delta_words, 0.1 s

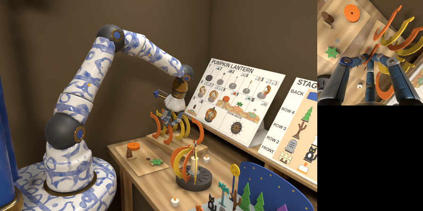R 48 478 1148, -22 94 26, 77 0 64, 4, tips 0 -12 147, 9 6 147, -6 5 147. Base. Camera 616, 0 33 95, 100 -1 0

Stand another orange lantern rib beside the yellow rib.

R up 15 open 7t500524486i474484480m522486480 B500500500
